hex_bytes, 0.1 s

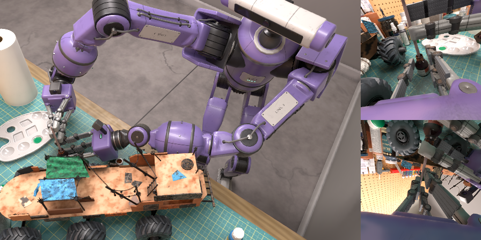R -306 729 515, 15 -1 -99, 99 -2 15, 4. L -293 827 502, -95 27 -15, -15 0 99, 35. Camera 875, 7 78 63, 100 -9 0

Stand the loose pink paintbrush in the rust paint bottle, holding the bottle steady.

800800800800800800D8B800800800800800800C2E
